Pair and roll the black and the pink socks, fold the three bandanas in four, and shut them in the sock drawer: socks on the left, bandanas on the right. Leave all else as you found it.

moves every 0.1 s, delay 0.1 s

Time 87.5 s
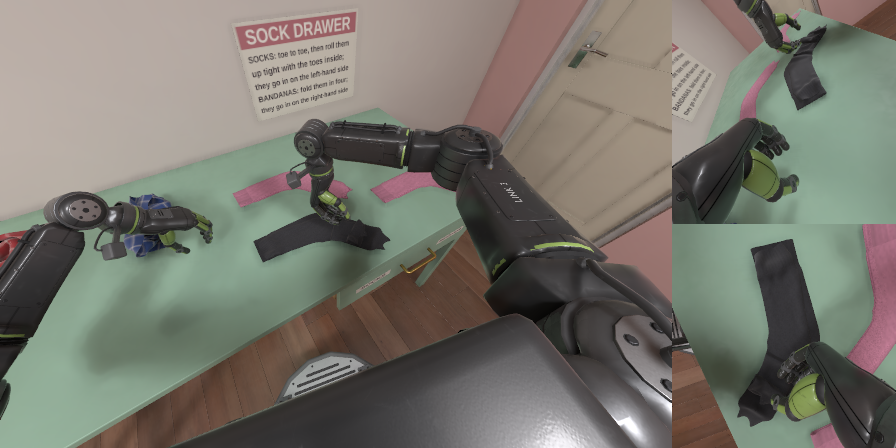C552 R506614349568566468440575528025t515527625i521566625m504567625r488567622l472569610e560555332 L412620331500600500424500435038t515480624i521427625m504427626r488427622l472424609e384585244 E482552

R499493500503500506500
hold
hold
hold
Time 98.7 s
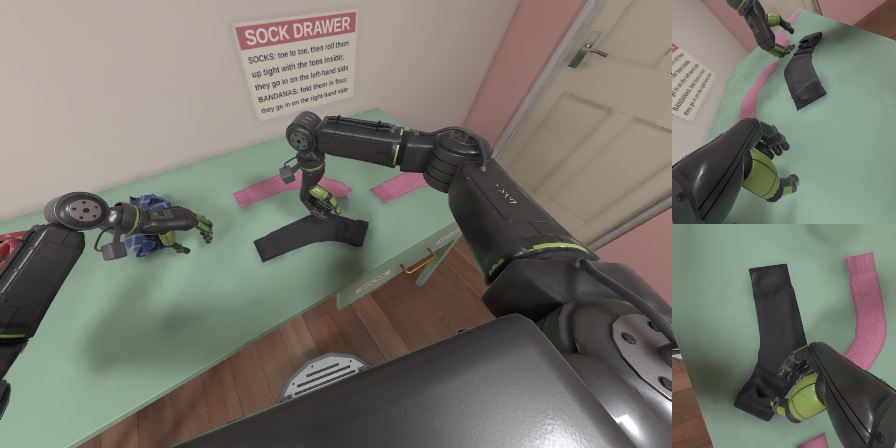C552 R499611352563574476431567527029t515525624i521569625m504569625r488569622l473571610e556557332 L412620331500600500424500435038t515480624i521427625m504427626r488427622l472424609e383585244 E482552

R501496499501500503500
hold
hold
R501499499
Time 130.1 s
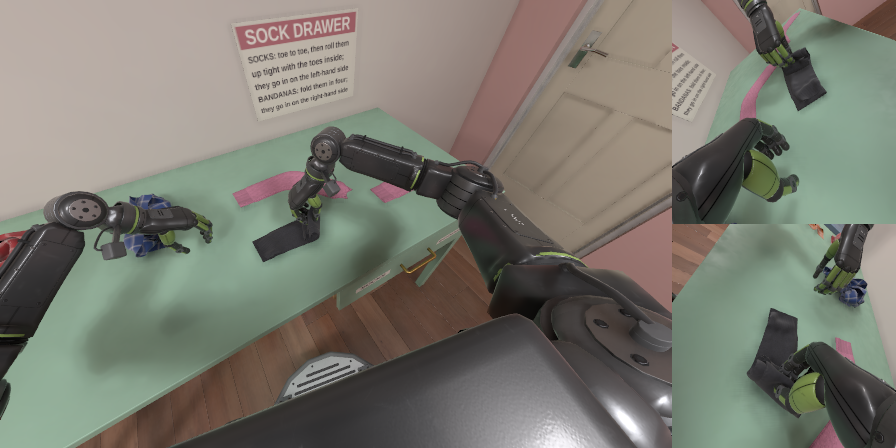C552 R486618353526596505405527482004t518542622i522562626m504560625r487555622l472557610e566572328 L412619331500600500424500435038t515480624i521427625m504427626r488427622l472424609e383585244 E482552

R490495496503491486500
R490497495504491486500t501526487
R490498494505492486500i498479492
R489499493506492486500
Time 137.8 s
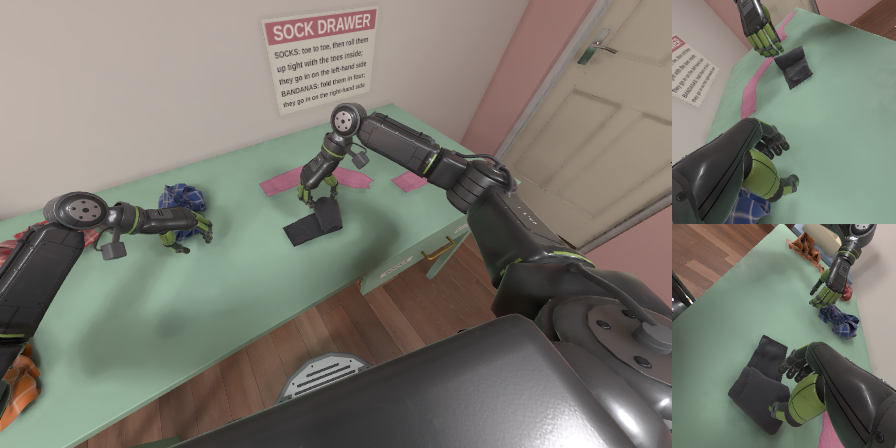C552 R494609361514599507407515467041t515519624i521575626m504575625r487576622l472577609e570569328 L412619331500600500424500435038t515480624i521427625m504427626r488427622l472424609e383585244 E482552

R515504506494504514500
R516508505495502515500
R515512504496501514500
R513516503497500512500
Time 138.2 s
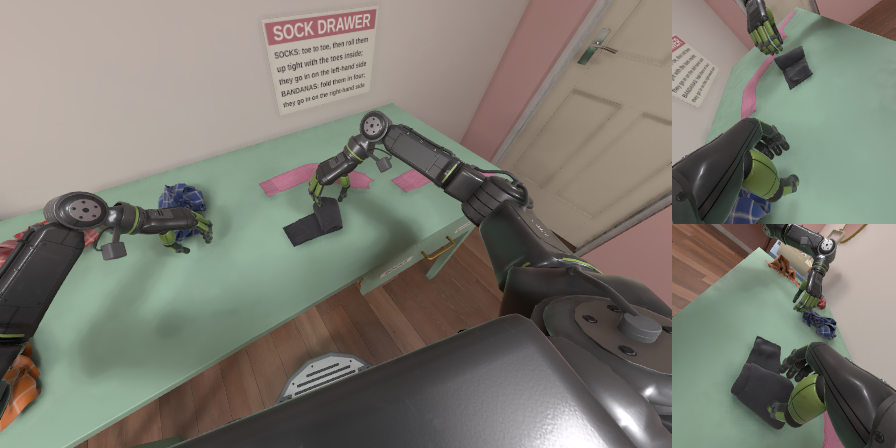C552 R500611364490599497404490474043t515518624i521576626m504576625r488576622l472578609e578575323 L412619331500600500424500435038t515480624i521427625m504427626r488427622l472424609e383585244 E482552

R507523501498500507500
R501527499e498510496
R499522499e496506498
R500515499e497504499
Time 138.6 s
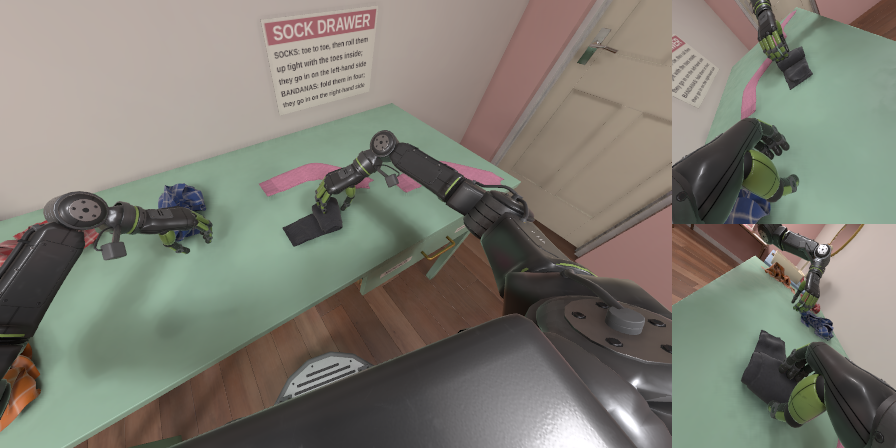C552 R502622364482598495405481474043t515518624i521576626m504576625r488576622l472578609e581580320 L412619331500600500424500435038t515480624i521427625m504427626r488427622l472424609e383585244 E482552

R500507499
hold
hold
Rm501501500
Ri499500500
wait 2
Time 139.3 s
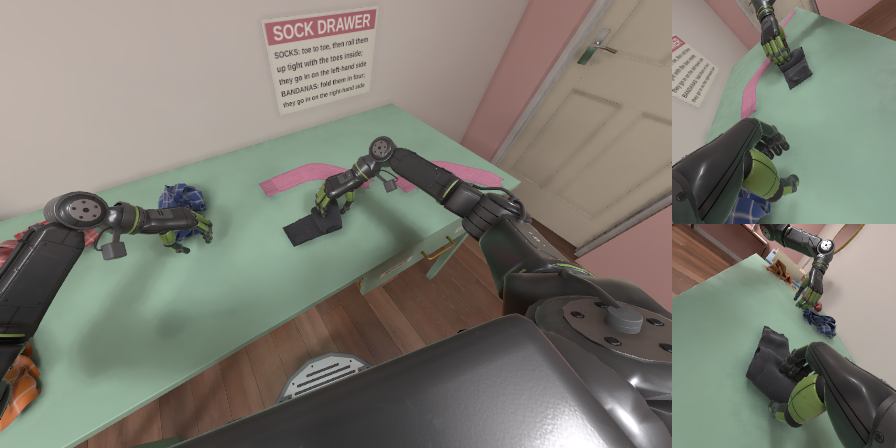C552 R502624364482598495405481474044t515518624i521576625m504576625r488576622l472578609e580581320 L412619331500600500424500435038t515480624i521427625m504427626r488427622l472424609e383585244 E482552

R500501499
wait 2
R501501499
hold
R500501499i501500499
Rm500499500
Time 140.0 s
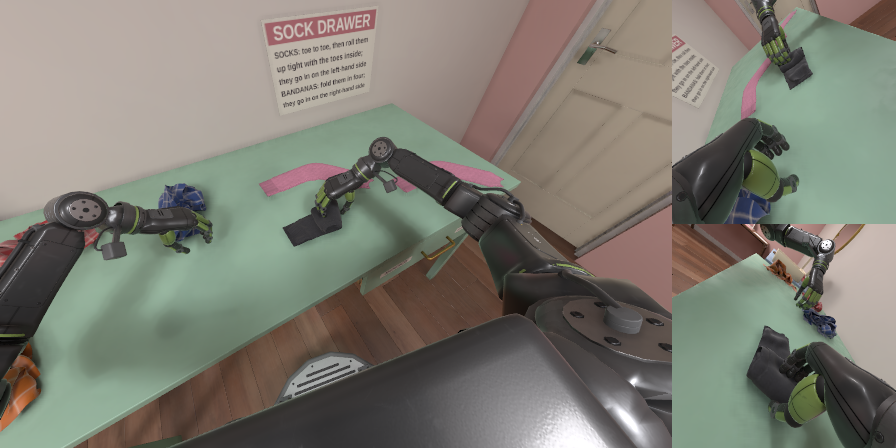C552 R502625364481598495405481474044t515517624i520576625m504576625r488576622l472578609e580582320 L412619331500600500424500435038t515480624i521427625m504427626r488427622l472424609e383585245 E482552

Ri501500500
Rm499499500
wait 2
Rt500502500i500498500m500498500r500498500l500498500
Rt500505500m500499500r500495500l500495500
R499501498t500501500i500499500r500498500l500499500
Rt500504500i500496500m500495500r500495500l500495500
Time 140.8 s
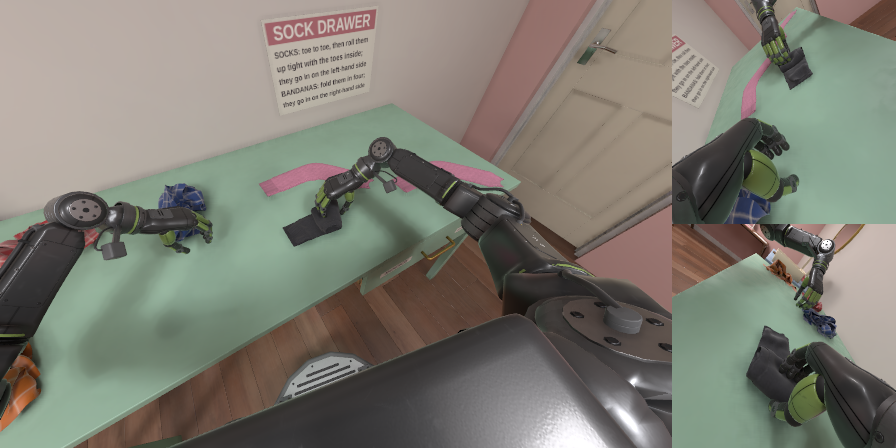C552 R501625364481598495405481474040t515520624i521575625m504575625r488573622l472575609e580582320 L412619331500600500424500435038t515480624i521427625m504427626r488427622l472424609e383585245 E482552

R498501498t500504500i500494500m500493500r500495500l500496500
R498501498i500491500m500496500
R498501498t500506500i500494500m500493500r500495500l500495500
R499502498t500509500m500495500r500495500l500495500
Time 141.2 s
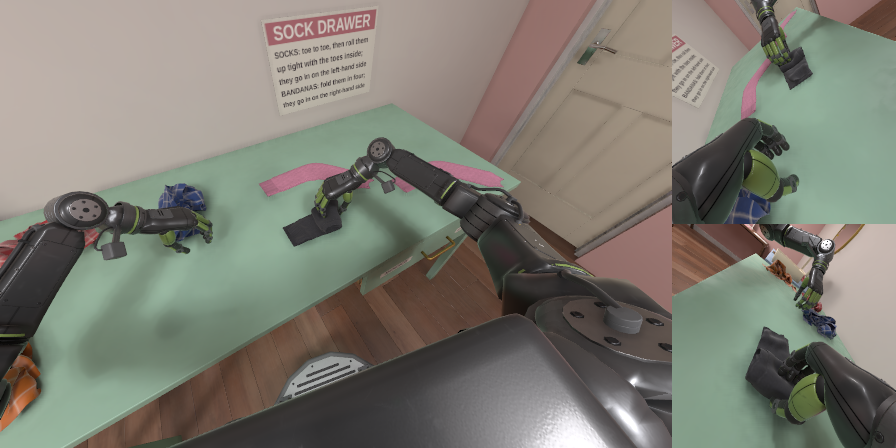C552 R500625364481598495405481474031t515524624i521569625m504570625r488568621l472571609e580582320 L412619331500600500424500435038t515480624i521427625m504427626r488427622l472424609e383585245 E482552

R499502498t500506500i500493500m500494500r500495500l500495500
R499502498t500504499i500497500m500498500r500496500l500496500
R499502499t501516495i499490498m501494499r500496500l500495500
R499502499t503529489i499484495m501491497r500496500
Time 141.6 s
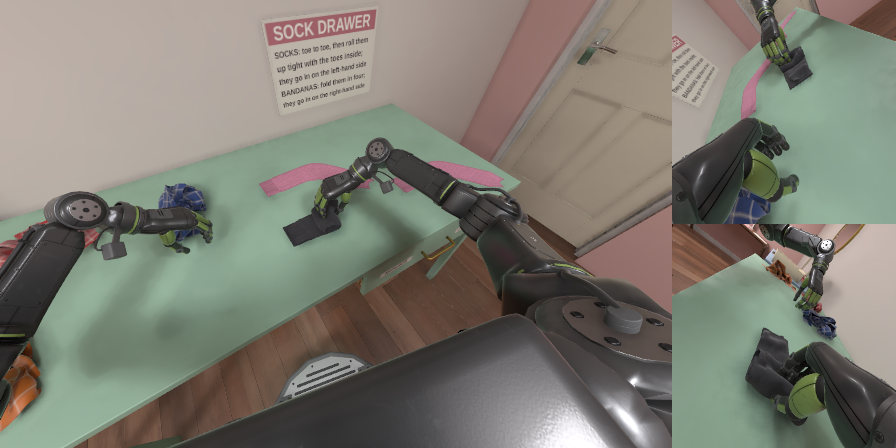C552 R499625364481598495405480474022t515529624i521566626m504566625r488563622l472565609e579582320 L412619331500600500424500435038t515480624i521427625m504427626r488427622l472424609e383585245 E482552

R499502498t503531487i499482494m501490496
Ri499483494m500491497r500498500l500498500
Rr500498500
Ri500482494m500491497r500497500l500498500
Rt504523489l501498500
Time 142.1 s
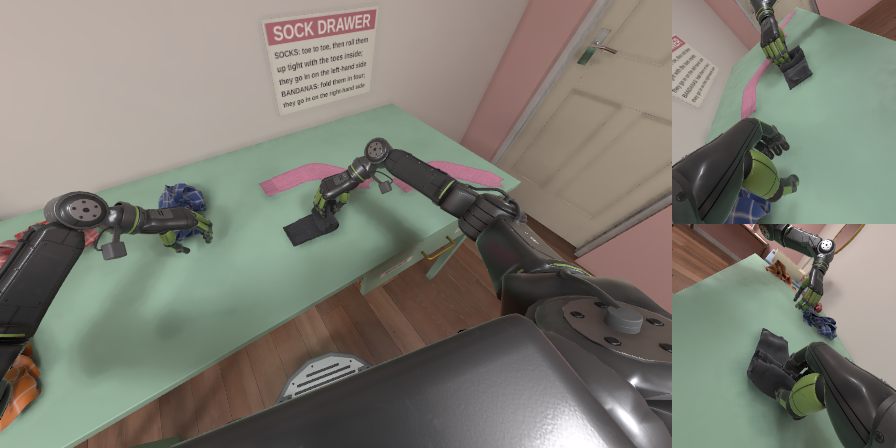C552 R499625364481598495406480474008t515540622i520563625m504562625r488560622l472561609e579582320 L412620331500600500424500435038t515480624i521427625m504427626r488427622l472424609e383585245 E482552

Rt504524489i500481494m501490497r500497499
Rr500497499l500498500
Rr500497499
R501503499t503525488i498480493m500490496r500496499l500498500
Rt503526488
Rm500490496
Rm500490496
R501501499501500498500t504527487i500480492l500499500
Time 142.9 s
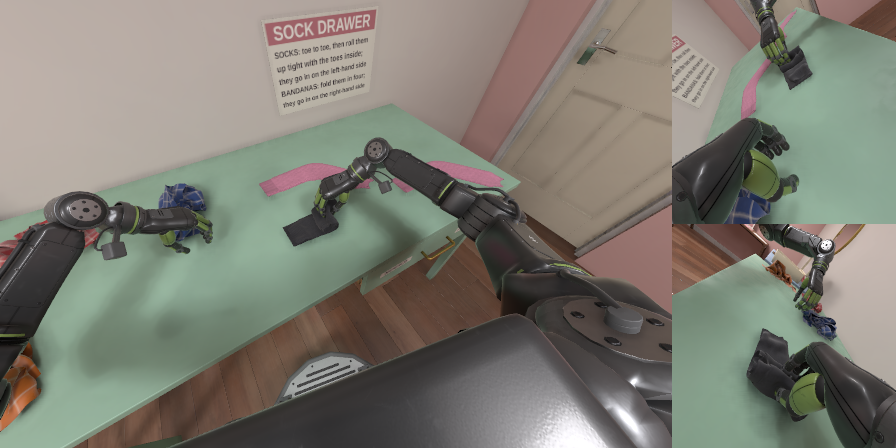C552 R498625364481598495406480474008t515539622i520563626m504561625r487557622l473557609e578582320 L412619331500600500424500435038t515480624i521427625m504427626r488427622l472424609e383585245 E482552

R500499498502499495500m501489496r501497500
R498496497503498491500i500479492
R496492495504497487500
R495489494504497485500r500497499
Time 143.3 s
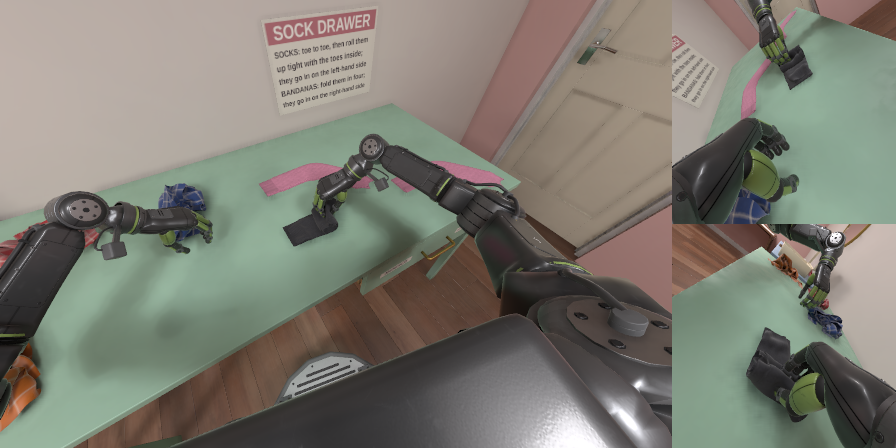C552 R498623363491600498405490471007t515539623i520562625m505560625r488557623l472556609e578580321 L412620331500600500424500435038t515480624i521427625m504427626r488427622l472424609e383585244 E482552

R494488494505496485500
R492489494506496486500t503529486m500490496l500499500
R492491494506496486500
R491492494505495486500r500498499
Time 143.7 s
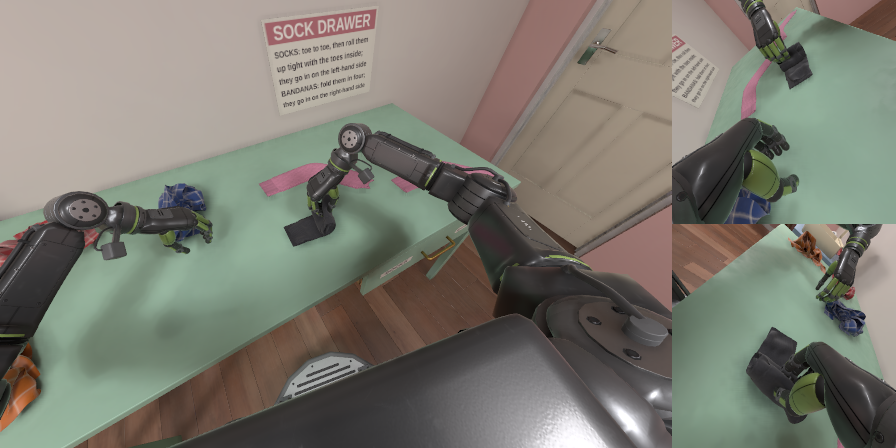C552 R496619361513599505407514466007t516538623i520561625m504558625r487555622l472556609e572574326 L412619331500600500424500435038t515480624i521427625m504427626r488427622l472424609e383585244 E482552

R491492494506495486500i500480493r500497499
R491493494506495486500
R492494493506495487500m500490496
R491496493507495487500t503530486i500480492l500499500
